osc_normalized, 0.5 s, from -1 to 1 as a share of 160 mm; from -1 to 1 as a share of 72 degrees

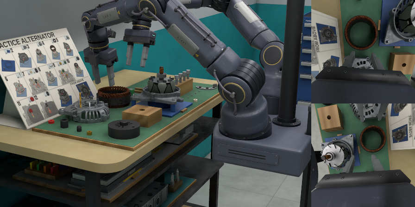R 539 -18 157, 0 32 -95, 100 -5 -2, 51. L 584 122 113, -2 -19 -98, -100 8 1, 50. Base. Camera -387 1596 547, 44 -85 -28, -89 -46 1

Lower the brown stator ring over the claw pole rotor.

[0.240, -0.015, -0.351, -0.097, -0.002, -0.017, 0.09, 0.060, 0.043, -0.114, 0.014, -0.001, -0.004, 0.08, 0.000, 0.000, 0.000]
